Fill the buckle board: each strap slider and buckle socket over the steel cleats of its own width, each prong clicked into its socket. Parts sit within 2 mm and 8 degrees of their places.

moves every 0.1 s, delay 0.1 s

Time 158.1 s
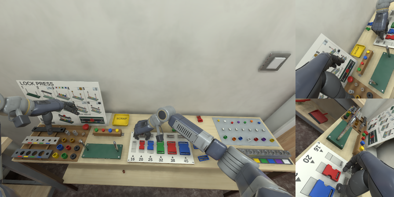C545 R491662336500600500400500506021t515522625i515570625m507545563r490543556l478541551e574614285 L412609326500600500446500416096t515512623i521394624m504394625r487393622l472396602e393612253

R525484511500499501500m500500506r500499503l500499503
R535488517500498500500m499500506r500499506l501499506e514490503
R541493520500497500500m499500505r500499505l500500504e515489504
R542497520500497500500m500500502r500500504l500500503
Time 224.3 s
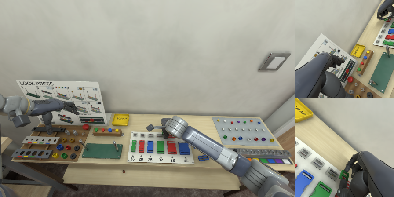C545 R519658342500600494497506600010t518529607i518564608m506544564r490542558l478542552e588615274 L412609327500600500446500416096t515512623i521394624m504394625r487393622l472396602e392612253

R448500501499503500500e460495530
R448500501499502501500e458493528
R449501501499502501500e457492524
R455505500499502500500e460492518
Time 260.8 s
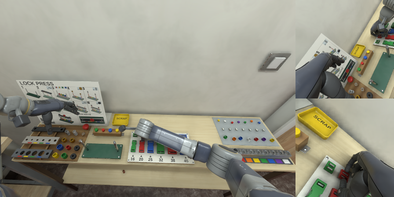C545 R492668343499599489503511599010t517529607i518564608m507544564r490541558l478541552e564615288 L412609327500600500446500416096t515512623i521394624m504394625r487393622l472396602e393612253

hold
R501500499t500501499i500498499
Rt499500500i500499500
Rt500498500i500502500
Rt500497500i500503500
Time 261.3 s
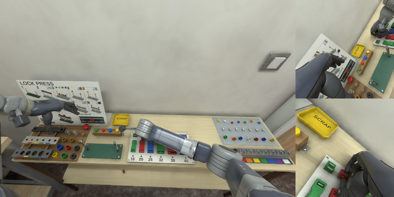C545 R492668343499599489503511599010t517529607i518564608m507544564r490541558l478541552e564615288 L412609327500600500446500416096t515512623i521394624m504394625r487393622l472396602e393612253

R501499499t500495500i500505500
R501497499i499505500m500500503r500500502l500500502
R500492499m500500506r500499504l500499504
R500488499m500499507l500499503
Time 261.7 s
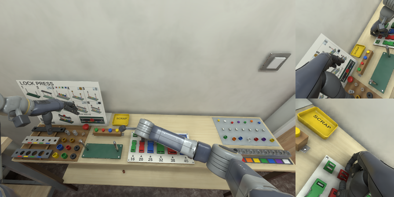C545 R492668343500599489503511599017t517524607i518569608m507544565r490541558l478541553e564615288 L412609327500600500446500416096t515512623i521394624m504394625r487393622l472396602e393612253

R501484499m499500506e502493506
R501483499r500500502l500500502
R501489499m500500502r500500502
Rr500500502
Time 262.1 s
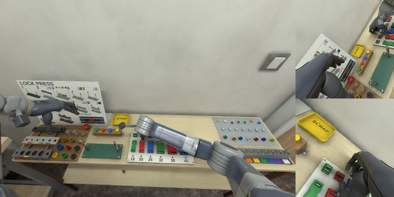C545 R492662343499599490503510599019t517523607i517570608m506544573r490540562l478540556e565613290 L412609327500600500446500416096t515512623i521394624m504394625r487393622l472396602e393612253

Rm500500501r500500502l501500502
Rr500500502
Rr500500502
Rt500498503i499504505
Rt501489513i498514514l500499501
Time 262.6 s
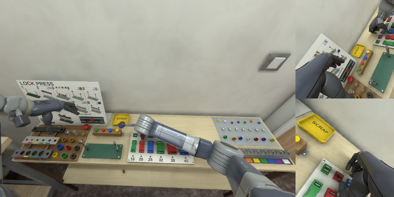C545 R492661343499599489503511599019t517523607i517570608m506544574r490540566l479540559e565612290 L412609327500600500446500416096t515512623i521394624m504394625r487393622l472396602e393612253

Rt500476517i498527516
Rt499471512i500529509
Rt499476503
Rt498487499i501507499
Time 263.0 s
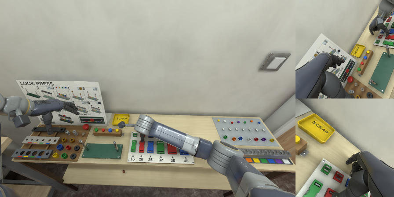C545 R492661343499599489503511599061t517496624i515602625m506544574r490540566l478539560e565612290 L412609327500600500446500416096t515512623i521394624m504394625r487393622l472396602e393612253

hold
hold
R500497498500497500500t499509501i499497501
R499496496501495500500t500513501i500489501
R498495494501492500500t500515501i500488501
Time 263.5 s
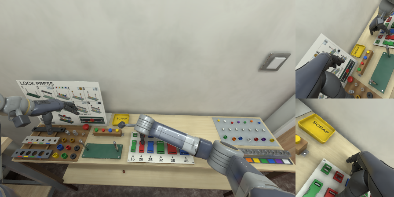C545 R492660343500599489501511599069t515490624i515605624m506544574r490540566l478539560e565612290 L412609327500600500446500416096t515512623i521394624m504394625r487393622l472396602e393612253

R498495491501489500500t500512500i500487500
R497494489501485500500t500513500i500488500
R496495487501482500500t500513500i500487500
R496497487501482501500t500513500i500488500e512498499
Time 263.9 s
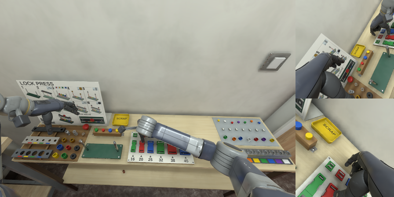C545 R491658340502600491485509598043t515508624i515588625m506544574r490540566l478539560e568613289 L412609327500600500446500416096t515512623i521394624m504394625r487393622l472396602e393612253

R496498487501482501500t500510500i500488500
R496498487501481501500t500509500i500488500
R495499486501481501500t500505500i500496500
R495500487501481501500t500502499i500495499m500500499r500500499l500501499
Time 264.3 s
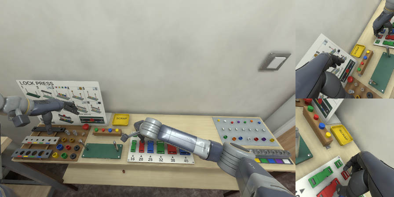C545 R489657334503600493457507590021t515521624i515572625m506544574r490540566l478539560e573612288 L412609327500600500446500416096t515512623i521394624m504394625r487393622l472396602e392612253

R496500487501481501500t500501500i500497500m500500501r499500500l501500500
R496499487501481501500t500501500i500498500m500500501r499500500e509493502
R496499487501482501500t500505499i500495499m500500498r500500498l500500499e509491504
R496499487501482501500t499500500i499500500m500501500r501500500l500501500
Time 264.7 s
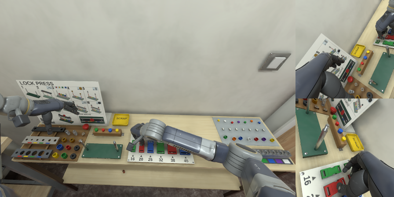C545 R486657329504600496433505574017t515524624i515568625m506543574r490540566l479539560e577610288 L412609327500600500446500416096t515512623i521394624m504394625r487393622l472396602e392612253

R496500487501481501500t500503499i500496499m500500499r501500500l500500499
R496500486500481501500t500500501i500501501m500500502r500500501l500500501
R496500487500481501500t500502500i500498500m500500501
R496501487500481502500t501505499i501495499m500500497r500500498l500500498
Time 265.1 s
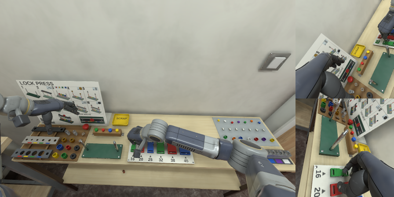C545 R484657324503600498415504552013t515527624i515566625m506544573r490540565l479539559e580607289 L412609327500600500446500416096t515512623i521394624m504394625r487393622l472396602e392612253

R496501487501482502500t500500501i499500500m500500501r500500501l501500500
R496503487501482501500t500499501m500500501r500500501
R496505487500482501500i499503501e498492507
R497505489500484501500t500499500
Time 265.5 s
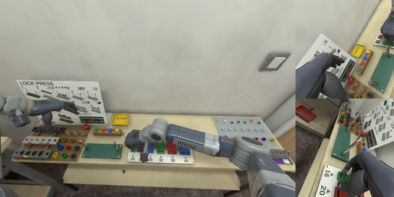C545 R481658318502600500403502526012t515528625i515566625m506543574r490540566l479539559e581605291 L412609327500600500446500416096t515512623i521394624m504394625r487393622l472396602e392612253

R498504492500487501500
R498504493500491501500
R499503495500495501500
R500502497
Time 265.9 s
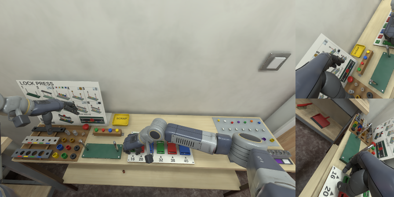C545 R480661315500600500400500506013t515527625i515567626m506543574r490540566l479539559e580603293 L412609327500600500446500416096t515512623i521394624m504394625r487393622l472396602e393612253

hold
R501500499500500500500
hold
R501500500
R501503502
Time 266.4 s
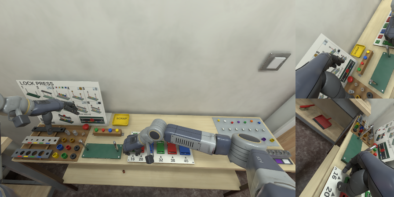C545 R480661314500600500400500504013t515527625i515567626m506543574r490540566l479539559e580603293 L412609327500600500446500416096t515512623i521394624m504394625r487393622l472396602e393612253

R502507504
R502506505
R501502506
R501500506
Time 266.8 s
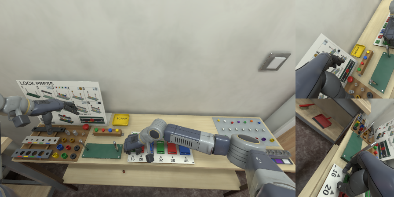C545 R480664316500600500400500504013t515527625i515567626m506543574r490540566l479539559e579604292 L412609327500600500446500416096t515512623i521394624m504394625r487393622l472396602e393612253

R501499505
R501499504
R501499504
hold
